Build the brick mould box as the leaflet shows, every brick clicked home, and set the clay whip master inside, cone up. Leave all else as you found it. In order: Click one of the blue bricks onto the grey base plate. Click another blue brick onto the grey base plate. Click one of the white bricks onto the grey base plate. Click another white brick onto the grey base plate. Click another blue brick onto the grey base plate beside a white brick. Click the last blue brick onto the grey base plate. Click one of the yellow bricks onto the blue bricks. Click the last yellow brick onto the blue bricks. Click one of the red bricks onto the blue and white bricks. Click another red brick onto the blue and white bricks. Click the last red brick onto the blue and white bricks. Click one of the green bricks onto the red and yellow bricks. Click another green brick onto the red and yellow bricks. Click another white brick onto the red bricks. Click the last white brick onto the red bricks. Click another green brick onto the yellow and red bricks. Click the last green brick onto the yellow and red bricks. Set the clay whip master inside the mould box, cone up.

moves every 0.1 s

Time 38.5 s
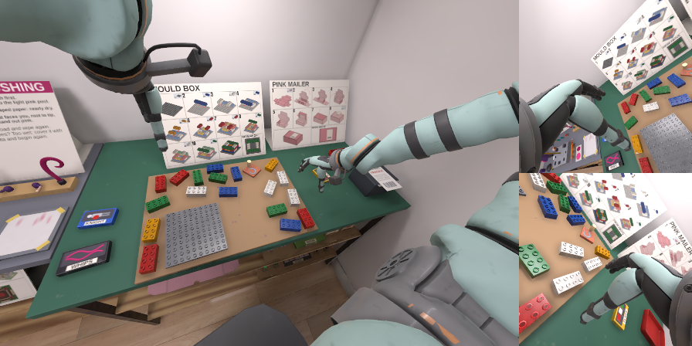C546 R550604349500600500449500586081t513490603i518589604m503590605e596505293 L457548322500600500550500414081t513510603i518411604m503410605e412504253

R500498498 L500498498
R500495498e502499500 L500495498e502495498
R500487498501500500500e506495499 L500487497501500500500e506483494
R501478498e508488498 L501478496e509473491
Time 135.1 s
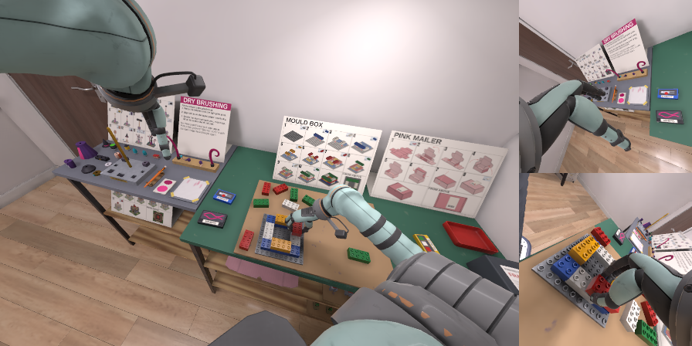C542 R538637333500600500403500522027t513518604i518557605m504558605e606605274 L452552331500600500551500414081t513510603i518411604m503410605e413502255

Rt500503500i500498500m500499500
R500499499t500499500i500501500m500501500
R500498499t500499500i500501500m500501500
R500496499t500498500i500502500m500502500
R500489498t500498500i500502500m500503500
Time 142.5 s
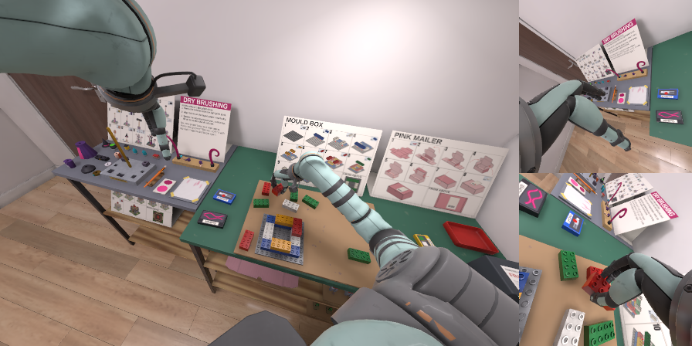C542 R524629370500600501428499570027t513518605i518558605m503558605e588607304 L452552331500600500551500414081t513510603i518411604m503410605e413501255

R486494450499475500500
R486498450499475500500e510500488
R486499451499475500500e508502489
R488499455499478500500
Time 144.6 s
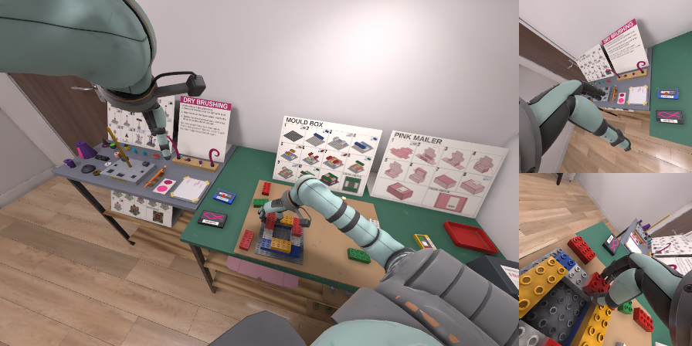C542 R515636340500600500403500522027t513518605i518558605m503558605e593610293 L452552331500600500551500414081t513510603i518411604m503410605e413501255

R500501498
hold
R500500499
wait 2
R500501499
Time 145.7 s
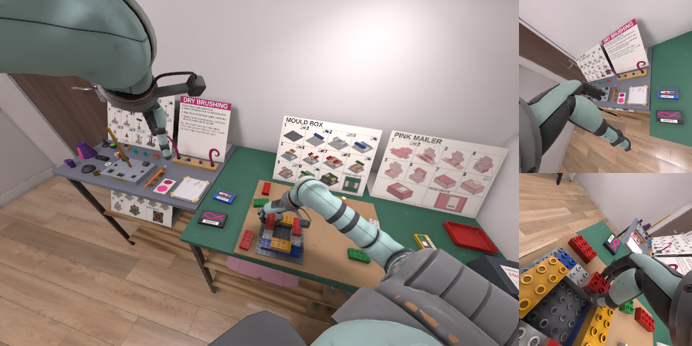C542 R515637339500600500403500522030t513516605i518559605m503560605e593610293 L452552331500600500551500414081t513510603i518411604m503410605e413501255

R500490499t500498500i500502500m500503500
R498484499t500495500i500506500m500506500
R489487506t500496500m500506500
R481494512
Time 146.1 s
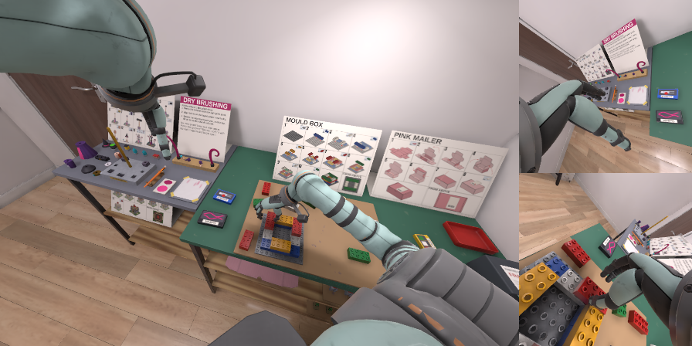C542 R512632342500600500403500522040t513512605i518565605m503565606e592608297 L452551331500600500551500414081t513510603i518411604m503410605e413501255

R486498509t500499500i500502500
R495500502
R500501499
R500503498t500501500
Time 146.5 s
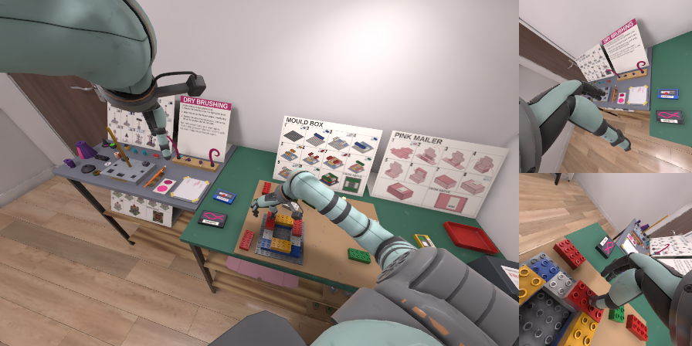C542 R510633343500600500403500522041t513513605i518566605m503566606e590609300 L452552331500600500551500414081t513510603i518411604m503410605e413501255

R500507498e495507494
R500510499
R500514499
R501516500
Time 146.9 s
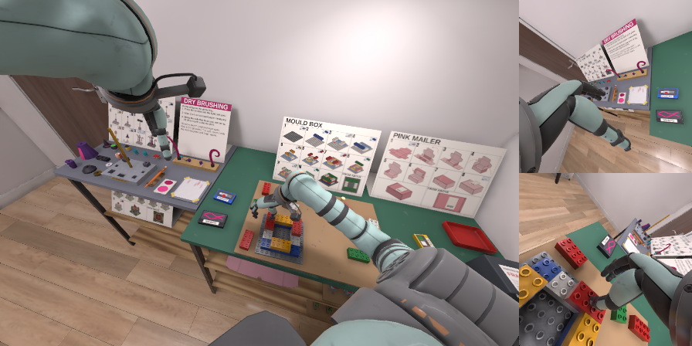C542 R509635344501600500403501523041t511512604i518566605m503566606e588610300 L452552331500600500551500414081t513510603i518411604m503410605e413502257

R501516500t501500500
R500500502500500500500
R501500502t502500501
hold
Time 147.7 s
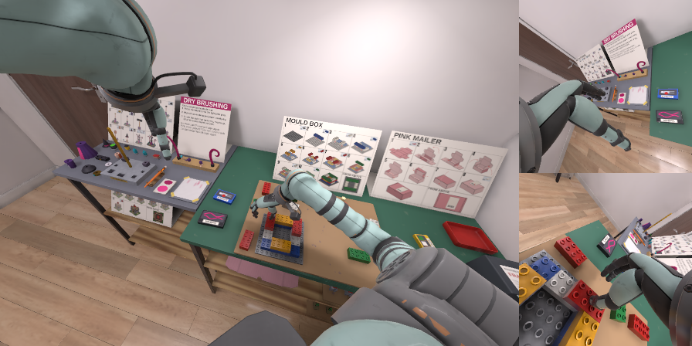C542 R509635344502600500403502523040t512513604i518566605m503566606e588610300 L452552331500600500551500414081t513510603i518411604m503410605e413501255

R500500498500500502500
R501498497500500503500t500498500
R501493497t501498500
R498489495500501501500t501497500i500501500m500501500
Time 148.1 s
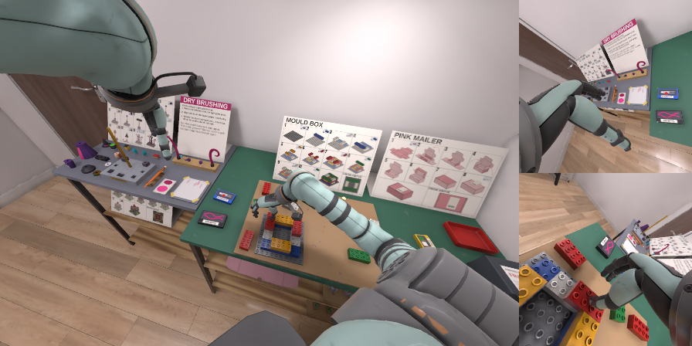C542 R509633343500600500403500523041t513512604i518566605m503567606e589609299 L452552331500600500551500414081t513510603i518411604m503410605e413501255

R489488487500503501500
R480490478500504500500t500499500e490506500
R474494472500505500500e484511499
R474500472500506500500e483514496
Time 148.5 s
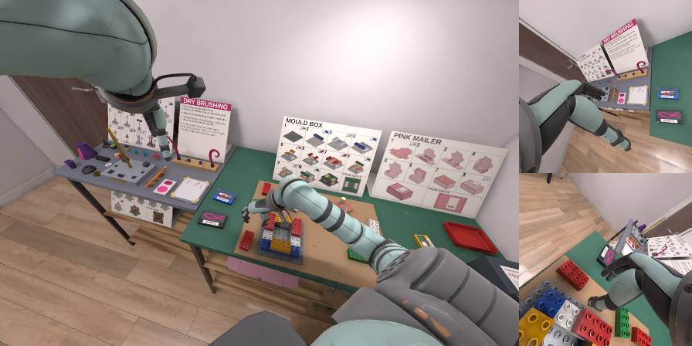C542 R500631334499600500404499530043t513511604i518567605m503567606e586612299 L452552331500600500551500414081t513510603i518411604m503410605e413501255

R480509478500504500500
R488513486500502501500
R495508493
hold
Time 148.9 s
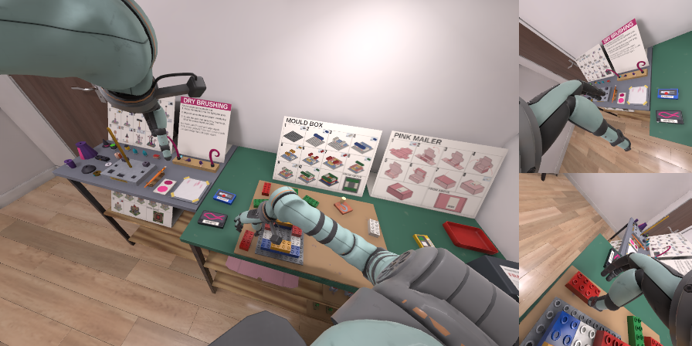C542 R496635329499600500405499533043t513511604i518567605m503567606e582617296 L452552331500600500551500414081t513510603i518411604m503410605e413502255

hold
hold
hold
R500506500500500499500
R500513500500499498500
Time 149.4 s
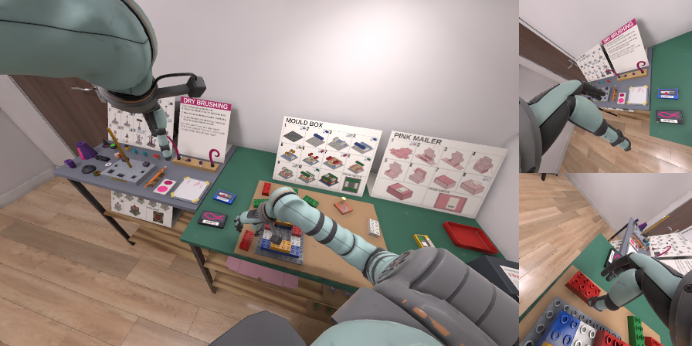C542 R496636329499600500405499532043t513511604i518567605m503567606e581617295 L452552331500600500551500414081t513510603i518411604m503410605e413502255

R500514499
R500513499
R500510499
R500507499t500503500i500497500m500497500
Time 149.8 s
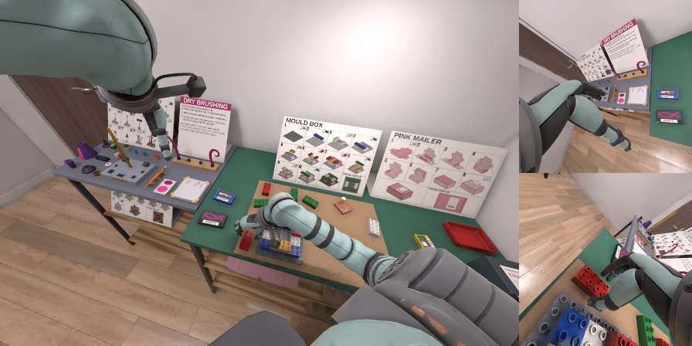C542 R496643330500600500405500532043t513511604i518567605m503567606e581618293 L452552331500600500551500414081t513510603i518411604m503410605e413502255

R500504499t500505500i500495500m500495500
Rt500505500i500495500m500495500
Rt500505500i500495500m500494500
Rt500504500i500495500m500494500
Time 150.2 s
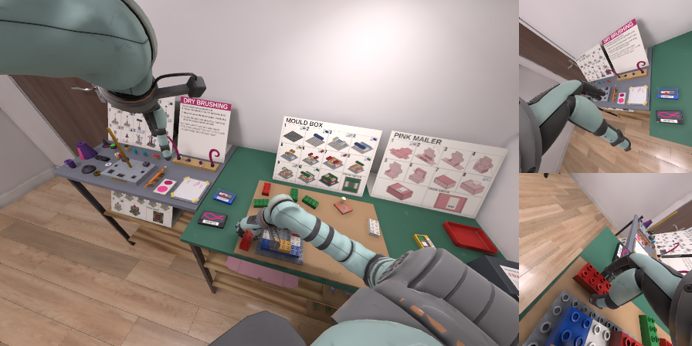C542 R496644330500600500405500532033t513516605i518561605m503562606e581618292 L452552331500600500551500414081t513510603i518411604m503410605e413502255

Rt500504500i500495500m500494500
Rt500501500i500494500m500494500
Rt500503499i500498499m500499499
Rt500508499i500497499m500499499
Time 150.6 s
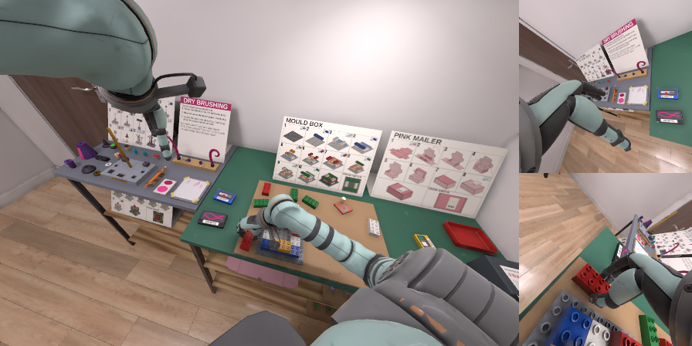C542 R496644330500600500405500532029t513516605i518557606m503557606e581618292 L452552331500600500551500414081t513510603i518411604m503410605e413502255

R500495499t501513497i499495498m501498498
R500489499
R500482498i499493499m500495499e498498507
R499477498i500492498
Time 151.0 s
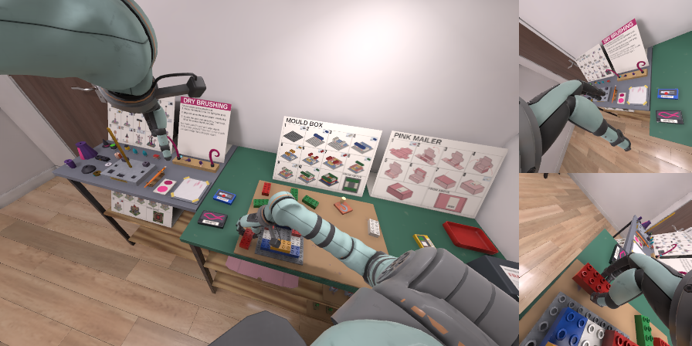C542 R496640330500600500405500532027t513519604i517558605m504558605e581618294 L452552331500600500551500414081t513510603i518411604m503410605e413502255

R499475499
R501475499t500511498
R511480498500498500500
R521485498500496500500
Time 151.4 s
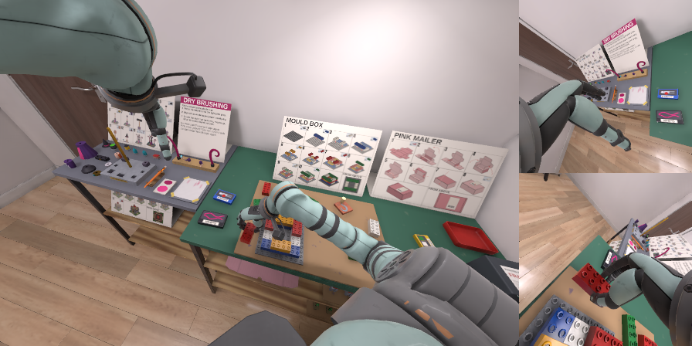C542 R498630329500600500405500531027t513518604i518557605m503558605e584613299 L452552331500600500551500414081t513510603i518411604m503410605e413501255

R528491498500495500500e524489491
R531497497500495500500
R525501497500496500500
R516502498500497499500
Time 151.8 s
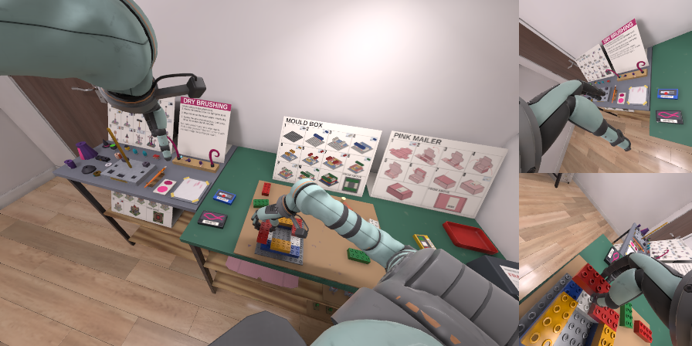C542 R510629329500600500403500524027t513518604i518557605m503558605e594609294 L452552331500600500551500414081t513510603i518411604m503410605e412502255

R507503499
R501503500
R499502499
R500501498
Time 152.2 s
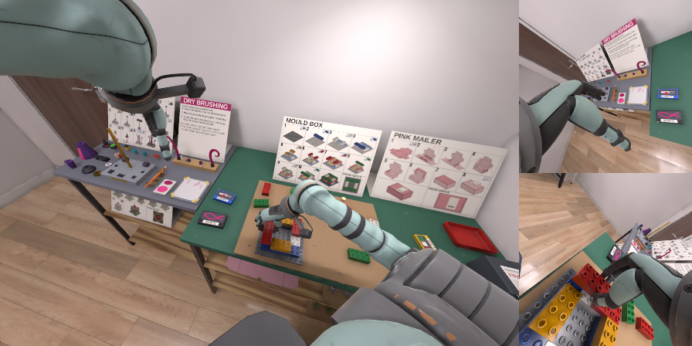C542 R512631329501600500403501523027t513518604i518557605m503558605e595609292 L452552331500600500551500414081t513510603i518411604m503410605e413502255

R500500498
hold
hold
hold
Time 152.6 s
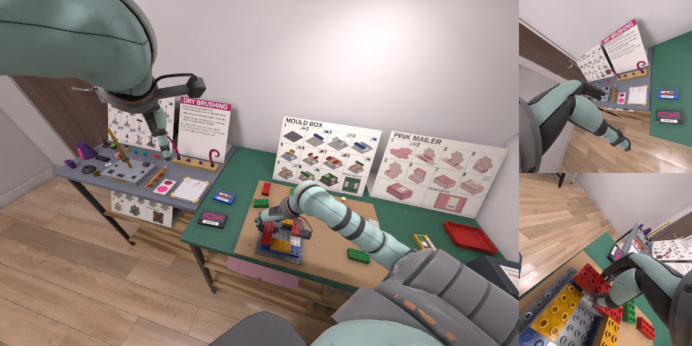C542 R512631329501600500403501523027t513518604i518557605m503558605e595609292 L452552331500600500551500414081t513510603i518411604m503410605e413502255

R500504499500499500500
R500510499
R501510500500499501500
R502507501
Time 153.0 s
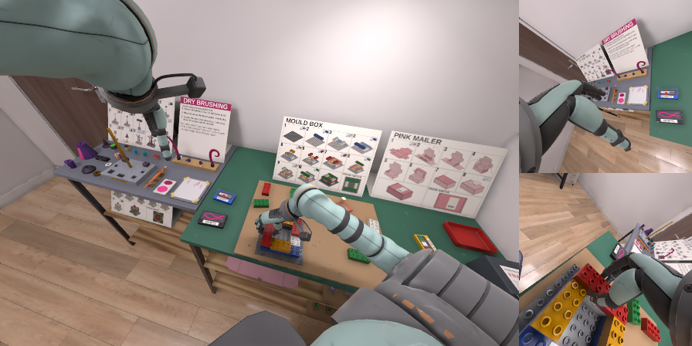C542 R512635329500600500402500521027t513518604i518557605m503558606e595610290 L452552331500600500551500414081t513510603i518411604m503410605e413502255

R501505500
R500503499
R500502499e497504497
R500501499
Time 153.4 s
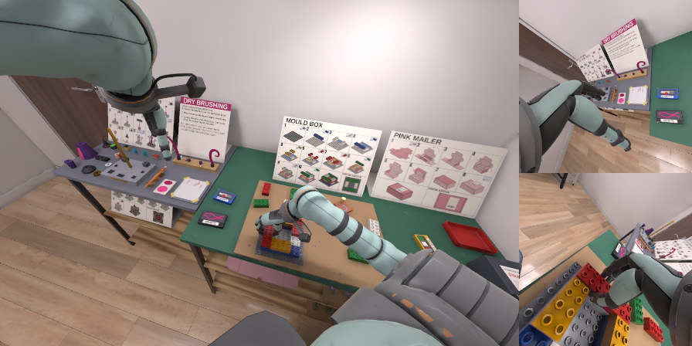C542 R513637329500600500402500521027t513518604i518557605m503558606e594612288 L452552331500600500551500414081t513510603i518411604m503410605e413502255

R500500498
R500500498
hold
R500500499
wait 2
R500501499
R500502499t501509499i500495499m500497499
R500501498t500503500i500498500m500499500
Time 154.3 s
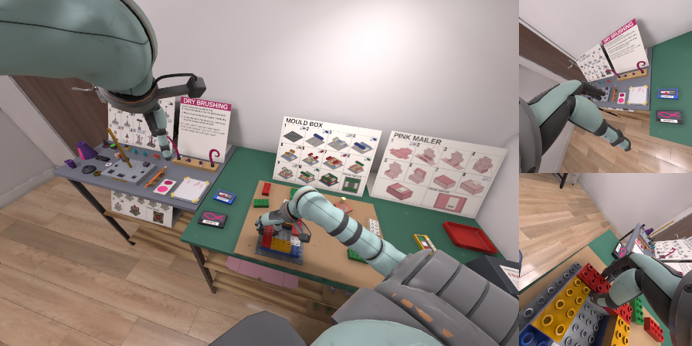C542 R513637330500600500402500521027t512518604i518557605m503558605e594612288 L452552331500600500551500414081t513510603i518411604m503410605e413502256

R500500498t500499500i500501500m500501500
R500499499t500499500i500501500m500501500
R500496499t500498500i500502500m500502500
R500489499t500498500i500502500m500503500
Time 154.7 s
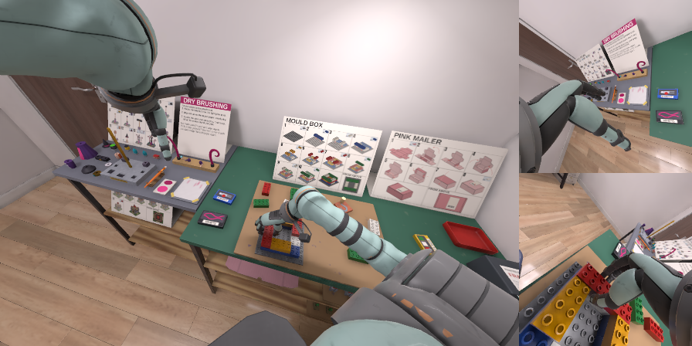C542 R513637329500600500402500521031t512516604i518560605m503560606e594612288 L452552331500600500551500414081t513510603i518411604m503410605e413502255

R497484498t500495500i500506500m500507500
R487487496t500496500
R477494494t500498500e483507513
R483498495i500502500
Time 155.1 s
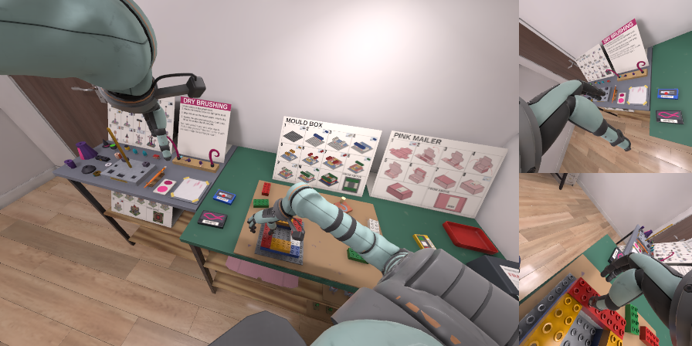C542 R506633328500600500402500521041t512512604i518565605m503566606e591611293 L452552331500600500551500414081t513510603i518411604m503410605e413502255

R494500497
R499502498
R500504498
R500506499
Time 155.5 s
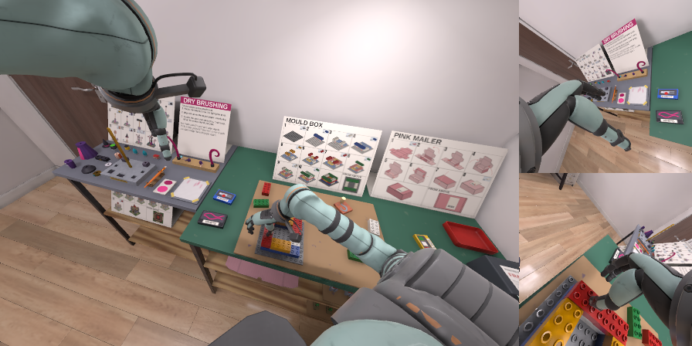C542 R506634328500600500402500521041t512513604i518566605m503566606e590613293 L452552331500600500551500414081t513510603i518411604m503410605e413502255

R500509499
R500514499t501500500
R500517500
Rm501500500
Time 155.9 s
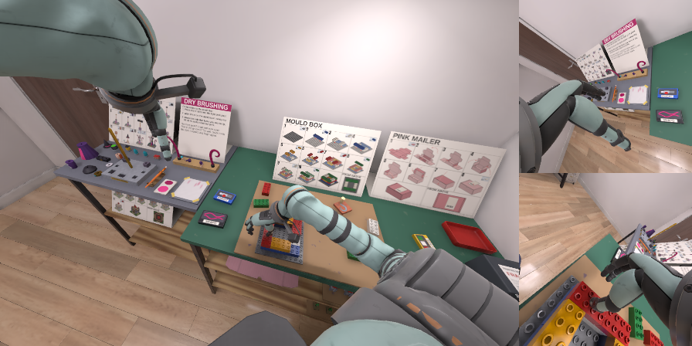C542 R506636329502600500402502521042t511511603i518566605m503566606e590613295 L452552332500600500551500414081t513510603i518411604m503410605e413502257

R502515501t503501502
hold
Rt503502502
R501513500t503501502 L501499502
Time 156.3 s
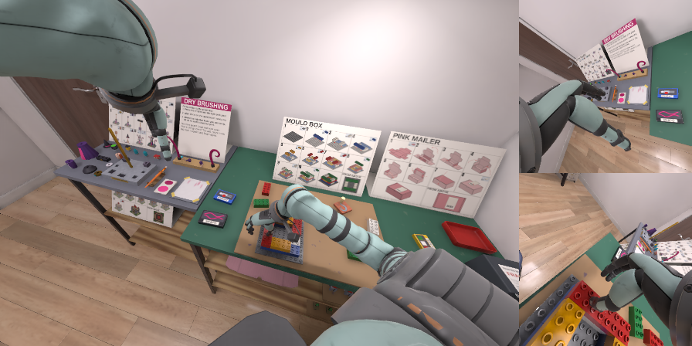C542 R506635329503600500402503521041t512512604i518566605m504566606e589613295 L452552331500600500551500414081t513510603i518411604m503410605e413502257

R501506500t503501502
R501498500e501504492
R501492500t503500502
R501488500t502499501i500501500m500501500
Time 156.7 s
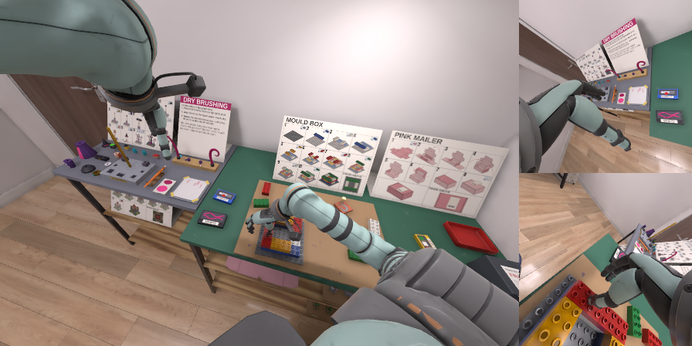C542 R506633328501600499402501521041t514513606i518566605m504566606e590612293 L452552331500600500551500414081t513510603i518411604m503410605e413502255

R501486508t499499499
R503489520t498499499
R504494534t498499499
R506497544e491494518
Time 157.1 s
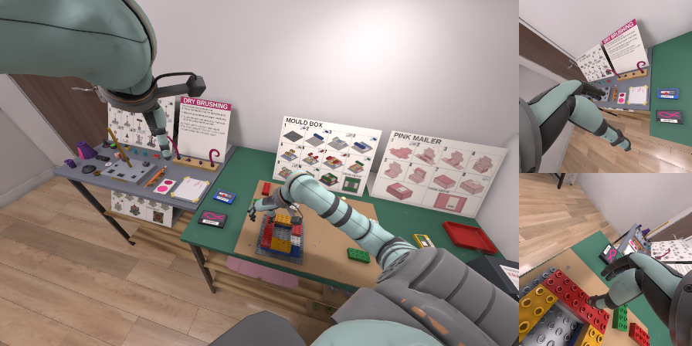C542 R508630340500600500402500521042t513512605i518566605m504567606e590609300 L452552331500600500551500414081t513510603i518411604m503410605e413501255

R507498550e487495519
R507499551e485493521
R507498551e484492523
R507498550e481492524
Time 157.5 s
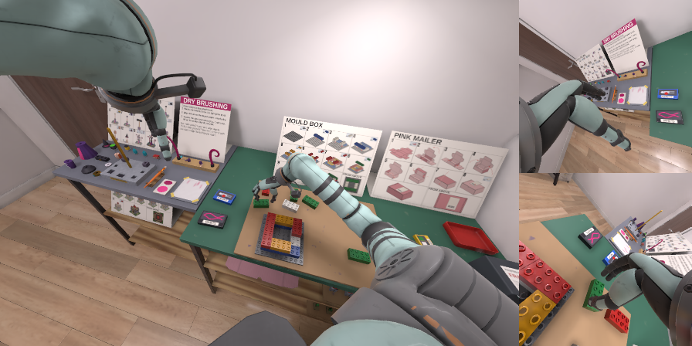C542 R511630363500600499402500521043t513512605i518566605m504567606e584606309 L452552331500600500551500414081t513510603i518411604m503410605e413501255

R507501551
R507504551
R506505545
R505505537
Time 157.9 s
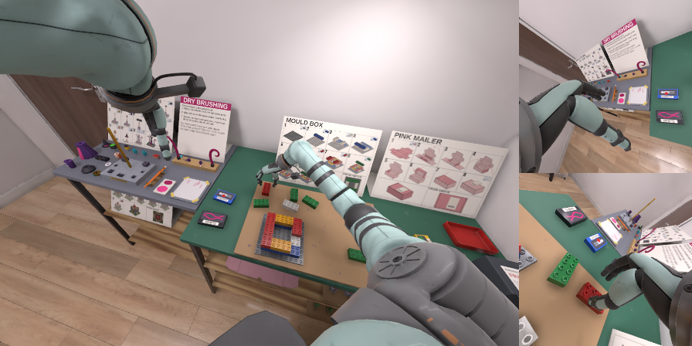C542 R514633384499600499402500521043t513512605i518566605m504567606e574601319 L452552331500600500551500414081t513510603i518411604m503410605e413501255

R503505526
R502504515
R501502506
hold
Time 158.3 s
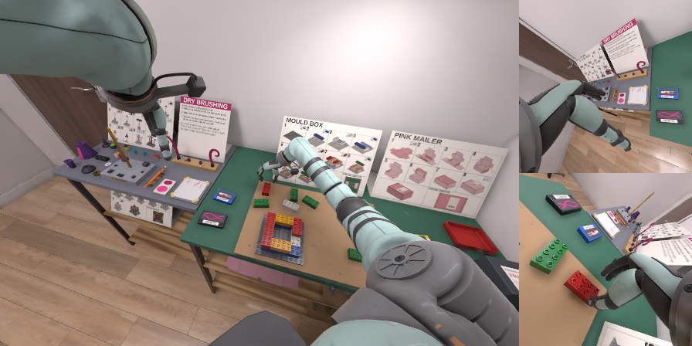C542 R515635390500600499402500521043t513512605i518566605m504567606e569599323 L452552330500600500551500414081t513510603i518411604m503410605e413501255

hold
hold
hold
R500506501
R501514502
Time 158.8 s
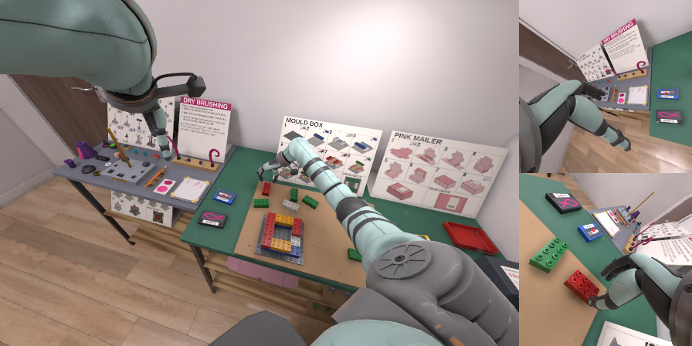C542 R515636391500600500402500521043t513512605i518566605m504567606e569599323 L452552331500600500551500414081t513510603i518411604m503410605e413501255

R501515501
R500513500
R500510499
R500506498t500503500i500497500m500496500
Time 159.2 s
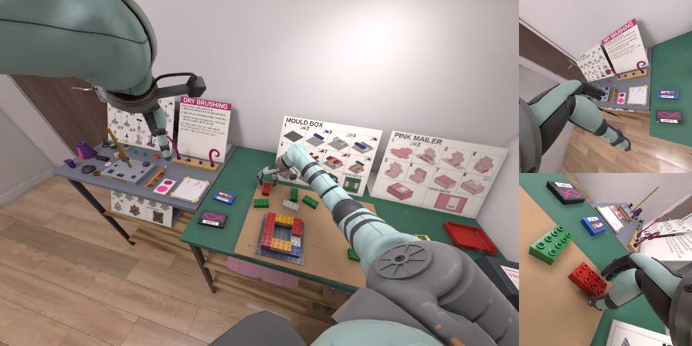C542 R516643391500600500402500521043t513512605i518566605m504567606e567601322 L452552331500600500551500414081t513510603i518411604m503410605e413501255

R500502498t500505500i500495500m500494500
R499500498t500505500
Rt500505500i500495500m500494500
R500499499t500505500i500495500m500494500
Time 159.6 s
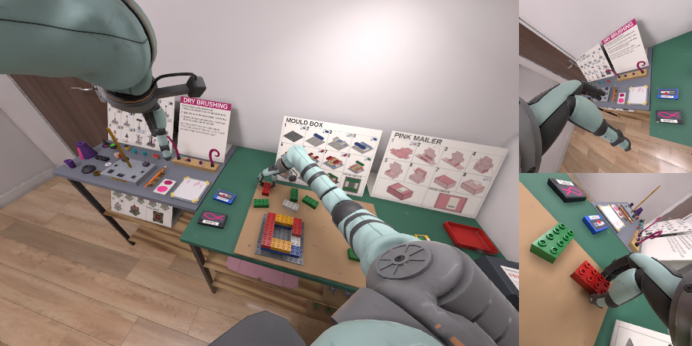C542 R516644391500600500402500521032t513516605i518561605m504561606e567602322 L452552331500600500551500414081t513510603i518411604m503410605e413501255

Rt500505499i500495500m500494499
Rt500501499i499500500m500499499
Rt500505499i500498500m500498499
R500497498t500510498i500496499m500497499
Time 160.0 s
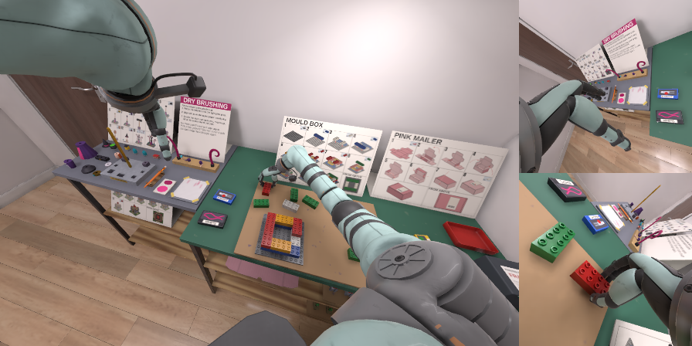C542 R516644391500600500402500521029t513517604i518559605m504559605e566602322 L452552331500600500551500414081t513510603i518411604m503410605e413501255

R500493498t500513498i500493499m500496499
R499489499t500511498
R499484499i499493498m500495498
R501481497500501500500t501511498
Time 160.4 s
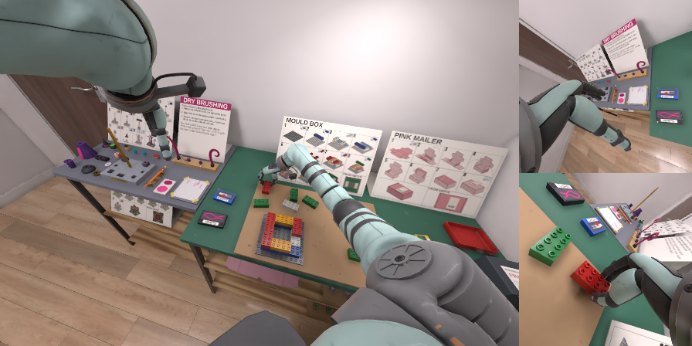C542 R516640391500600500402500521027t513519604i518559606m504559605e567600322 L452552331500600500551500414081t513510603i518411604m503410605e413501255

R504479487
R508478474
R513477461e532505480
R516479451500500500500e537505474
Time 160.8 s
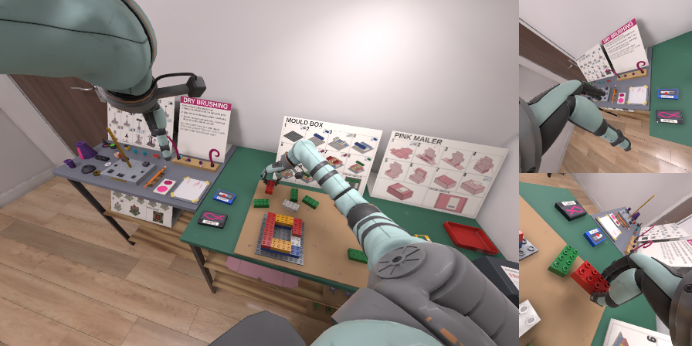C542 R519632381500600500402500522027t513519605i517558605m504558605e578601317 L452552331500600500551500414081t513510603i518411604m503410605e413501254

R518487445e540504468
R518495443e538504464
R518498442e535503461
R518499441e533502458
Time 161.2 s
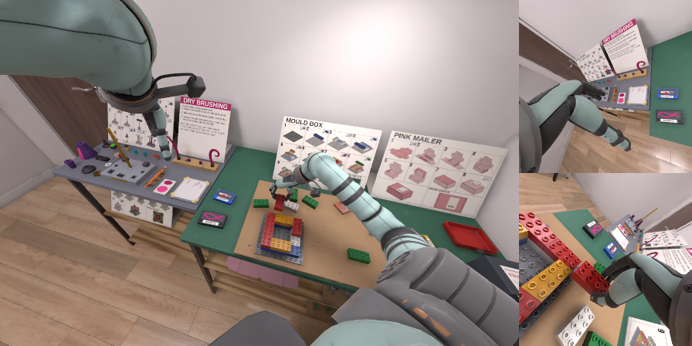C542 R526628357500600501403500522027t513519605i517558605m504558605e595603301 L452552331500600500551500414081t513510603i518411604m503410605e412502255

R519499441499500500500e530500455
R519499443e526498453
R517499449e521497456
R513500457e515497462
